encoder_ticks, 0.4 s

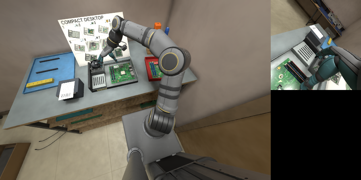R joints -147 -31 -117 80 7 72 -72, 462 180 131, -2 -1 -100, -6 100 -1, 81, tips 13 -10 103, 18 89 104, 3 89 105. Torso joints 379. Base. Camera 4 140 535, 48 -14 -86, -28 -96 0
379,1691,714,2956,2129,2872,1229,81,13,-10,103,18,89,104,3,89,105,379,0,0,2048

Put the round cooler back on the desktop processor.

409,1726,729,2959,2142,2862,1252,81,13,-10,104,18,90,105,3,89,105,379,0,0,2048
